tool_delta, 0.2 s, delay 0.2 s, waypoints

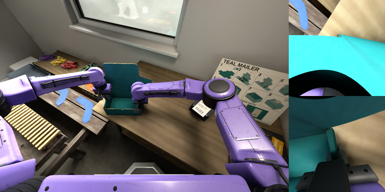R -22 615 410, 3 97 25, 100 -3 -2, 15. L -243 558 420, 1 100 8, 100 0 -2, 9. Base. Head 0 52. Camera 635, 0 79 62, 100 0 0

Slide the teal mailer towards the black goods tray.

R497506515493501499514 L501499500498500500499 B500500500
